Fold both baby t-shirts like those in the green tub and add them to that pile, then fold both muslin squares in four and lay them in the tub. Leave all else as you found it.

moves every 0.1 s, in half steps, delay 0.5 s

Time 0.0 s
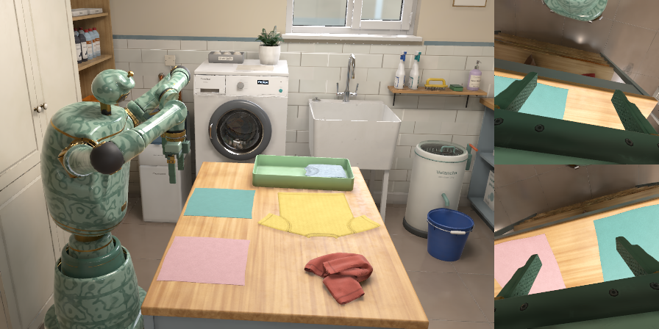C521 R444653610500600500509500600110e405615552 L425657688500600500507500600110e428594759

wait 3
Re498498500 Le502498500
hold
R498500500e498492500 Le502494500
Re493490497
Re496490499 L498500500e502490498
Re496492501 Le502490500
Re496488501 Le502490500
Re494486501 Le502490498
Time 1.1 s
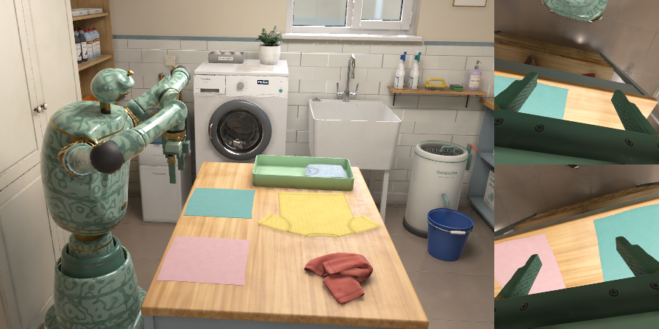C521 R445653610500600500509500600110e405615552 L426657688500600501507499600110e428594759

R500500500e494484501 L500500500e500488498
Re494482501 Le502488498
Re494482501 Le502486498
Re494480501 Le502486498
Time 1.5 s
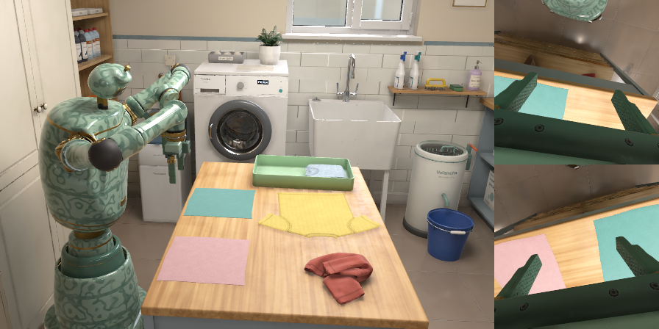C521 R444653610500600500509500600110e404612552 L425657688499600501507499600110e429591759

Re494480501 L500500500e502486498
Re494478501 Le502484498
Re494478501 Le502484498
Re494478503 Le502486498
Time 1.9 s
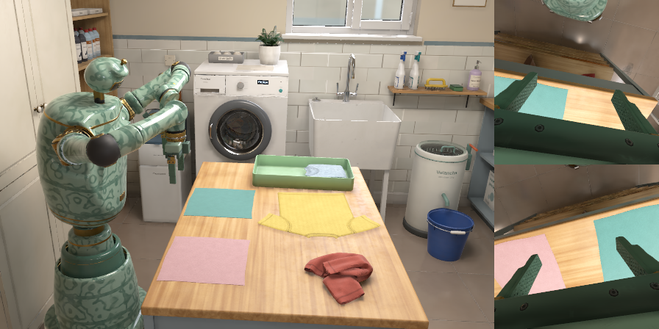C521 R445653610500600500509500600110e402608552 L426657688499600501507499600110e429588758

Re494476503 Le502486498
R500500502e494476503 L500500500e499484496
Re494478503 Le499486496
Re494480503 Le500488498
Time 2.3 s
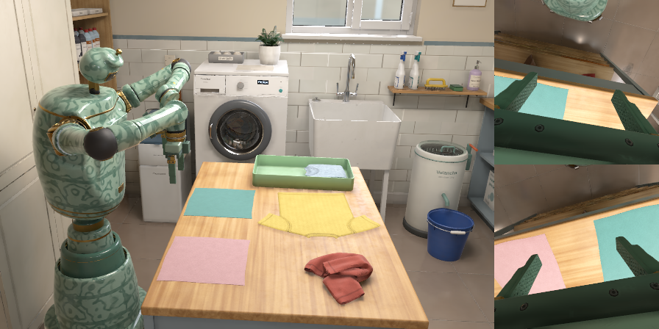C521 R445653610500600500509500600110e401603552 L426657688499600501507499600110e429585757

Re494478503 Le500486498
R498498500e494478503 Le499486496
Re494476503 L500498500e499484496
Re494476503 Le499486496
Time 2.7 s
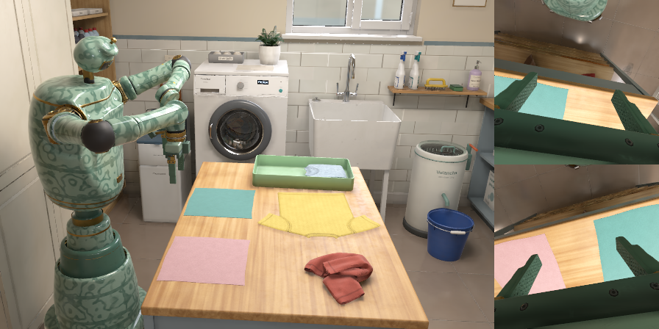C521 R445654610499600500509500600110e400598553 L426657688499600501507499600110e429582757

Re495476505 L500498500e497486496
Re497476505 Le497486496
Re497480505 Le497490496
Re497480505 Le497488496
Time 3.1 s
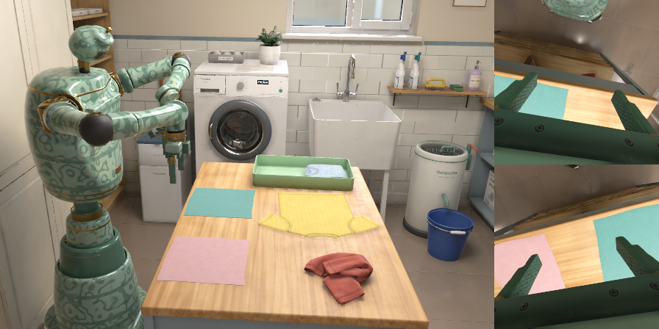C521 R444654610500600500509500600110e399593554 L425657688499600501507499600110e429579756

Re497478505 L500498498e497486496
R500498500e497478505 Le497488496
R500498502502500500500e497478505 Le498488498
Re497480505 L500498500e496488499
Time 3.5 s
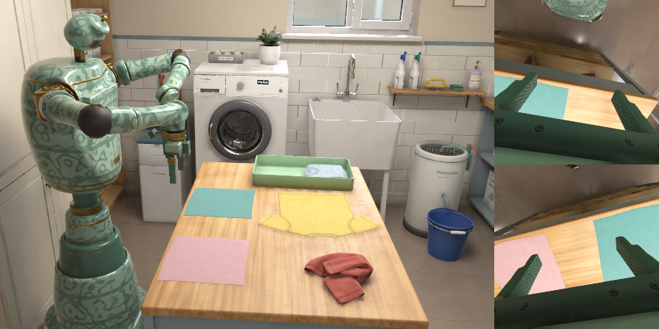C521 R444654610500600500509500600110e398588556 L425657688499600501508499600110e429576755

R498498500e497480507 Le495488497
Re497478507 L500498500e495486497
Re499482506 Le496490499
Re499486504 Le498492498
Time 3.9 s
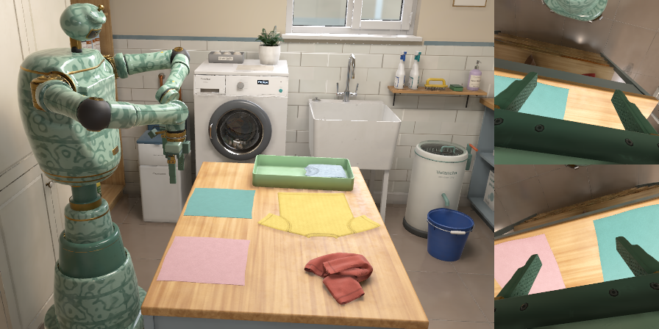C521 R445654610500600500509500600110e398583557 L425657688499600501508499600110e429573753

R500498500e499488504 Le498492498
Re498488502
Re501490504 Le498492500
Re500492502 L498498500e498492500
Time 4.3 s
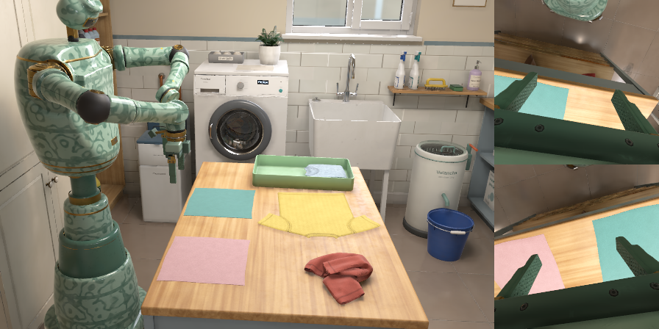C521 R444653610499600501509499600110e398579559 L425657688499600501508499600110e428571752

R500496500e500492502 Le498494500
hold
Re500496502 Le498496500
hold
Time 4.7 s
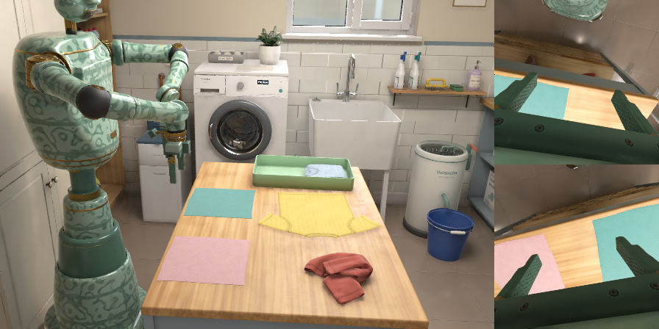C521 R444654610499600501509500600110e398576559 L425657688499600501508499600110e427570752

hold
hold
hold
E501500
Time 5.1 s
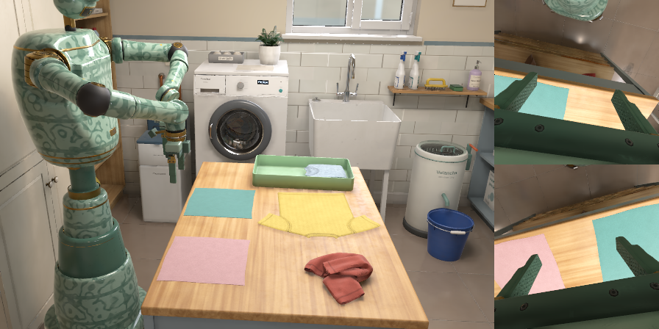C521 R444653610500600500509500600110e398575560 L425657688499600501508499600110e427569752

E514502
E539505
L500498500 E572509
E604513
E628516
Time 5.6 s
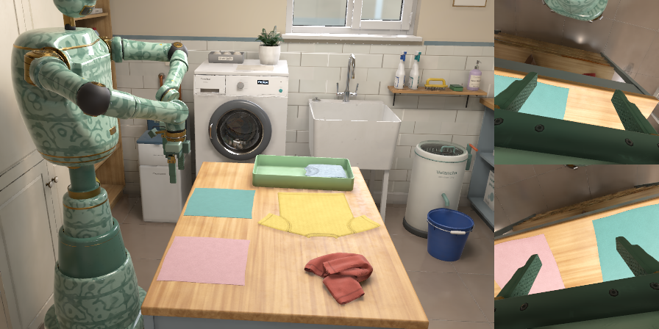C521 R444653610500600500509500600110e398575560 L425657688500600501508499600110e427569751

E642517
E645518
E636517
E614514
